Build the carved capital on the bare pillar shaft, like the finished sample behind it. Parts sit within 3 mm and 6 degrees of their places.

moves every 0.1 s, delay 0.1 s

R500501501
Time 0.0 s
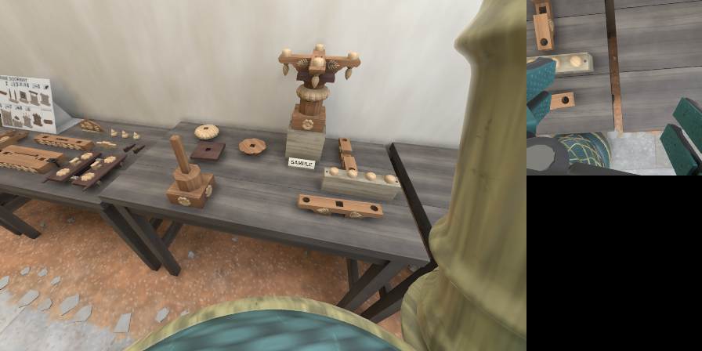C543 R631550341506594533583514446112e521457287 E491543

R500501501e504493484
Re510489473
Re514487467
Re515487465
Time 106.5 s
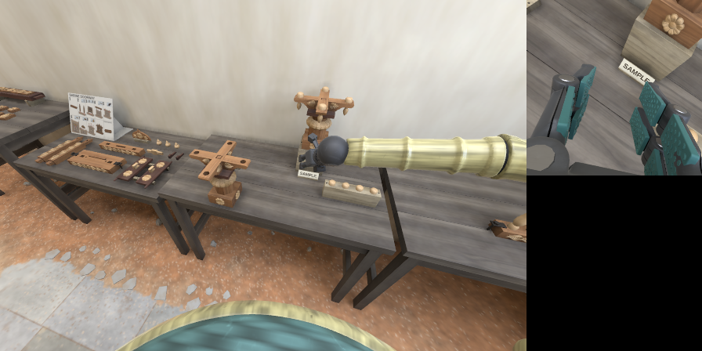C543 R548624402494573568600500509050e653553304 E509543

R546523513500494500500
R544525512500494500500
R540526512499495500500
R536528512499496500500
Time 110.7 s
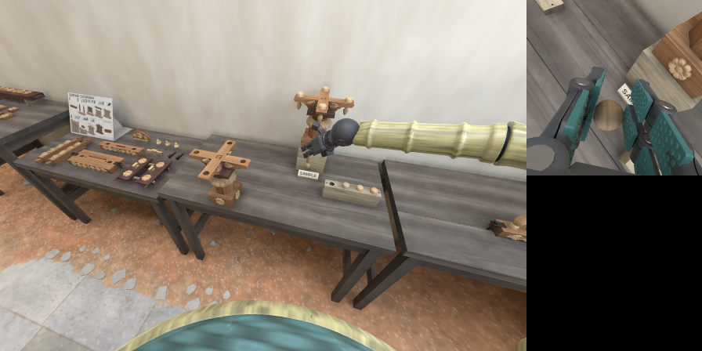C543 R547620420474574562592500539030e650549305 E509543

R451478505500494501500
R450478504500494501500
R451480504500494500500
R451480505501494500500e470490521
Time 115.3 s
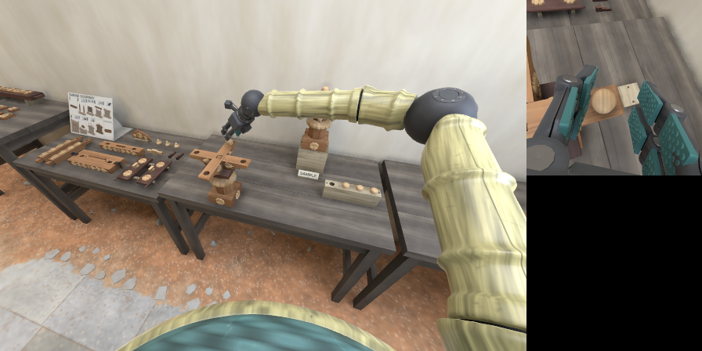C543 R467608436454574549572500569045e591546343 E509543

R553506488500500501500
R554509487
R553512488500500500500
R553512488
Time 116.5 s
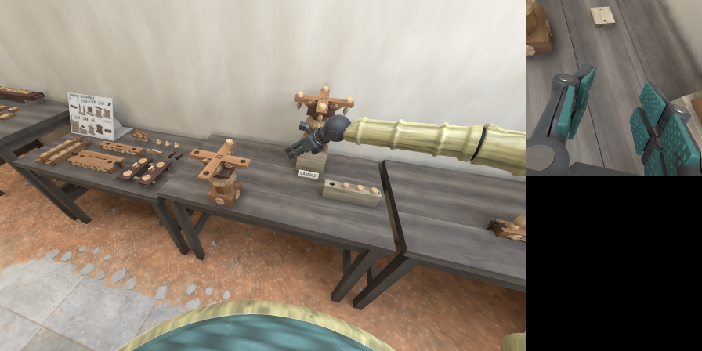C543 R536623420453573550573500569049e646555312 E509543

R551516489
R552516490500500500500
R552518490e527519466
R551519490500500501500
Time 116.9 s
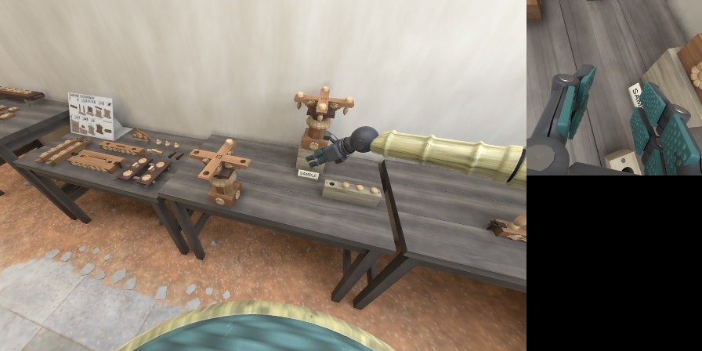C543 R559630415453573550573500569049e659560298 E509543

R550519490
R550519490
R547520491
R544520492
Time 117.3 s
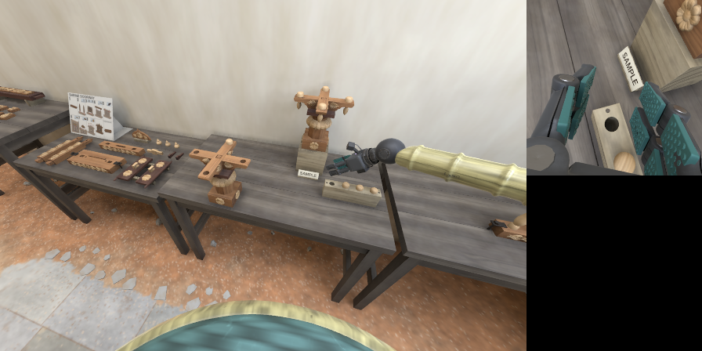C543 R582639411452572550573501569049e669568283 E509543

R537519494501500500500
R529518496
R519517499
R511515500
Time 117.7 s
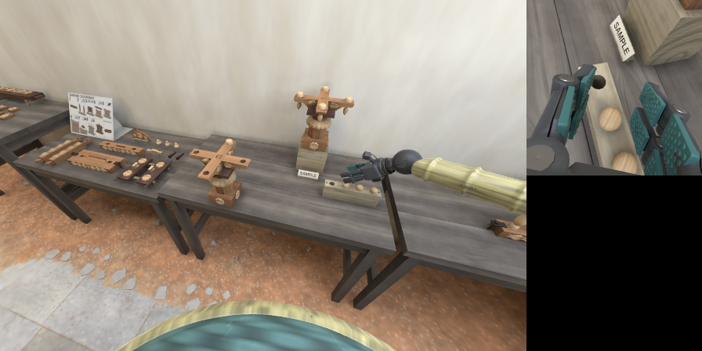C543 R597649408452572551573500569049e673575274 E509543

R505509501
hold
hold
hold
hold
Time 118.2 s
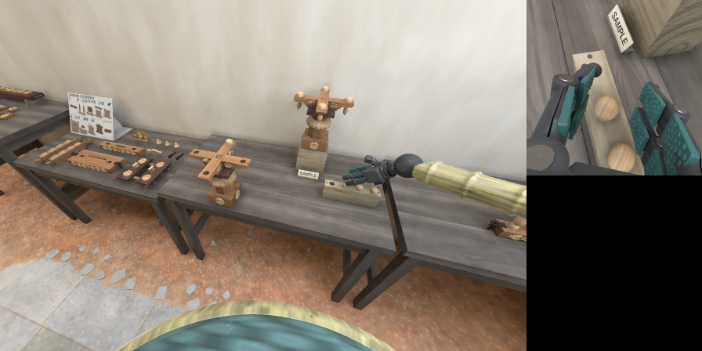C543 R599651408452572551573500569049e673576274 E509543

hold
hold
R498499500
hold
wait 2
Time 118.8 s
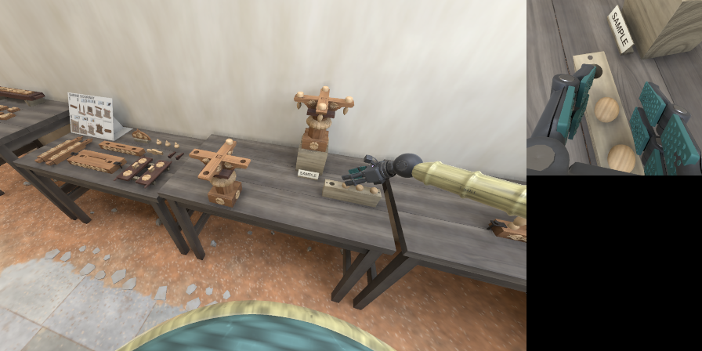C543 R599651408452572551573500569049e673576274 E509543

R497508502
R495516505
R495516505
R497511504
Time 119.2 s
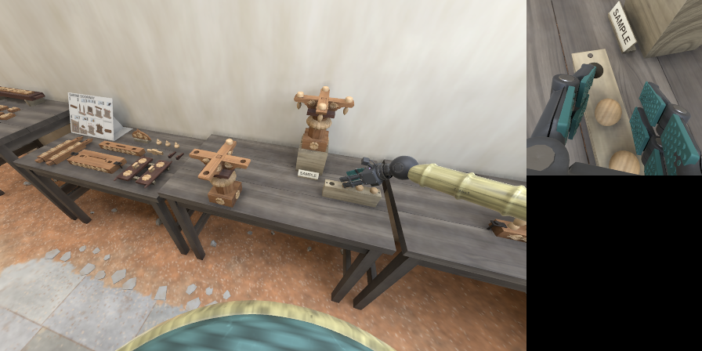C543 R597655410452572550573500569049e673577276 E509543

R497508502
R497506501
R498504501
hold
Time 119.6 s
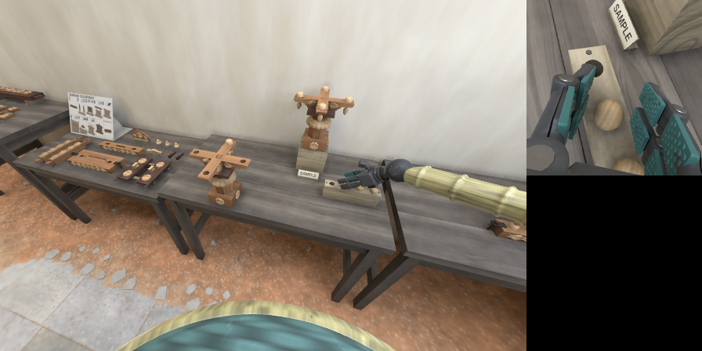C543 R596659411452572551573500569050e672579278 E509543

hold
R500499500500500500460
R499499500500500500460
R499499500500500500460
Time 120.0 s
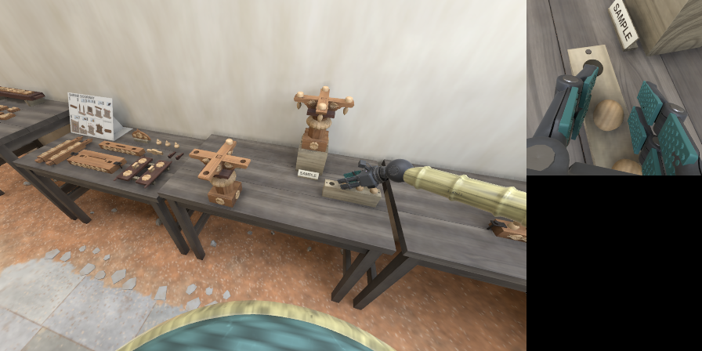C543 R596659411452572551573500569036e671579278 E509543

R499499500500500500490
R500499500500500500490
R500500500500500500490
hold
R499499500
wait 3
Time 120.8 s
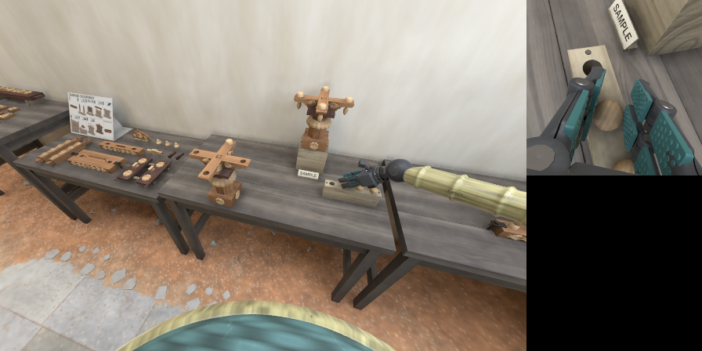C543 R596659411452572551573500569030e671579278 E509543

R499488500
R499474499
R499461499
R496454499
R486453500500499499500
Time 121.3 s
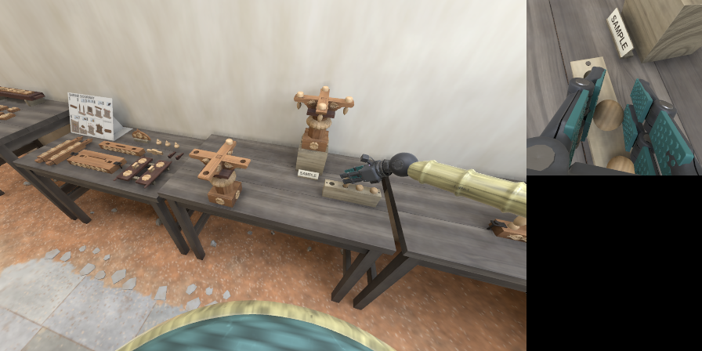C543 R596649411452571551573500569030e672575276 E509543

R474456501500497499500
R464460501500496500500e493486513
R458465501499496500500e491489517
R455469501500495500500e488487521
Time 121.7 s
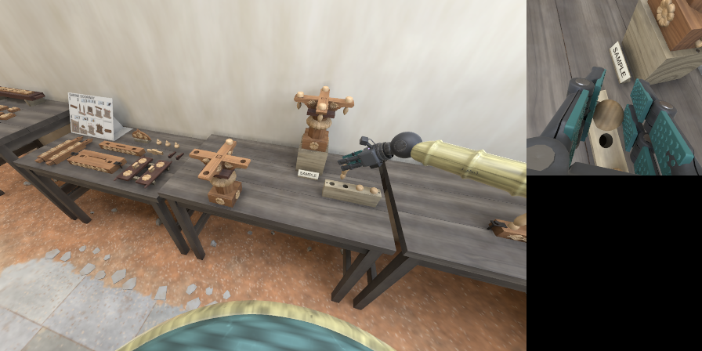C543 R584628411450572549570500572030e670566281 E509543

R453471501500495501500e488486520
R452474500500495500500
R451475500500495500500
R450476501500495500500
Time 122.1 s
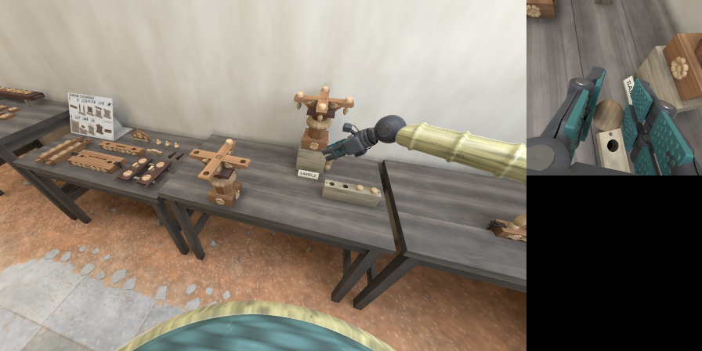C543 R566617412447572545565500576030e665561288 E509543

R450477501500495500500
R450479500500495501500
R450480500500495501500
R449480501500496500500
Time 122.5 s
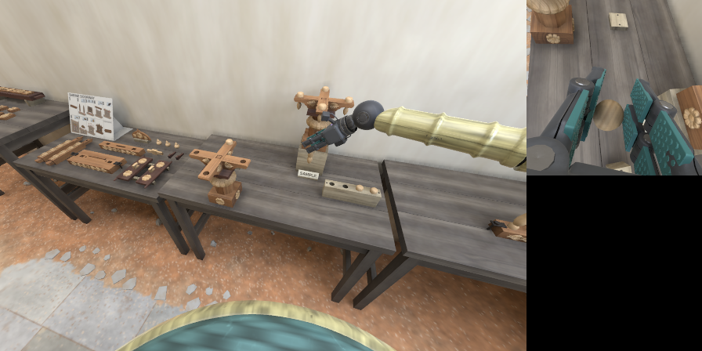C543 R545607412444572541559500581030e657554299 E509543

R449482501500496500500
R448483501500495500500
R448483501501495500500
R448484500501495500500e470492526
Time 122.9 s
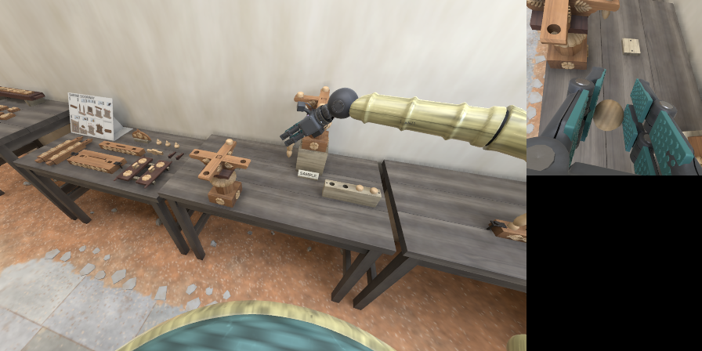C543 R519598413441572536553500585030e642547314 E509543

R448486500500495500500
R448487501500496501500
R447488501500496501500
R447488500500495500500
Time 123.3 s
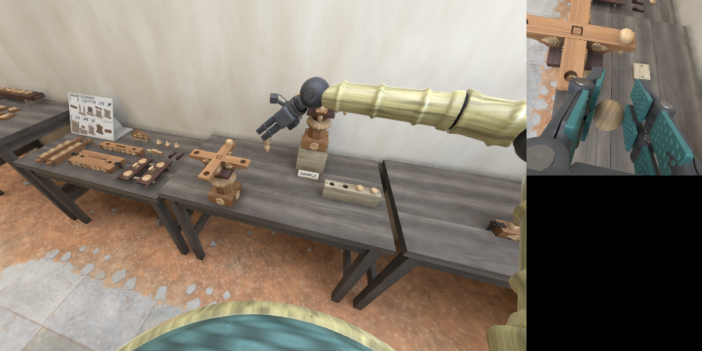C543 R499593413439572533547500588030e631545323 E509543

R446490500501495500500
R447492501501495500500
R447493501500495500500
R447495500500495501500
